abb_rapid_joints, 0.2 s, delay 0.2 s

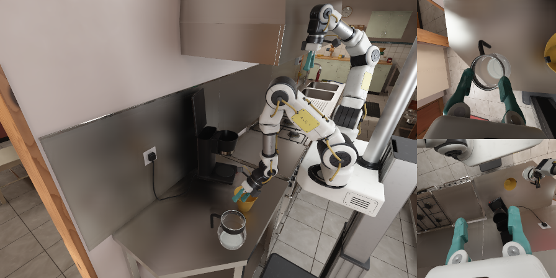R joints 94 33 147 92 161 -115 -131, 258 -106 743, 0 0 -100, 0 100 0, 72. L joints 19 42 8 145 29 -41 112, 341 280 231, 41 35 -85, -32 -81 -49, 45. Torso joints 982. Camera 79 906 900, 50 -72 -49, -82 -57 1
T_ROB_R: MoveAbsJ [93.8,32.9,146.7,92.0,160.8,-115.1,-131.2], vmax, fine, tool0;
T_ROB_R: g_MoveTo 72.0;
T_ROB_L: MoveAbsJ [18.8,42.4,7.6,144.7,29.2,-40.7,112.3], vmax, fine, tool0;
T_ROB_L: g_MoveTo 45.0;
Set_torso [981.9];

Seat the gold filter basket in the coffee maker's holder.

T_ROB_L: MoveAbsJ [26.0,60.1,19.8,139.8,18.8,-59.9,138.2], vmax, fine, tool0;
T_ROB_L: g_MoveTo 41.0;
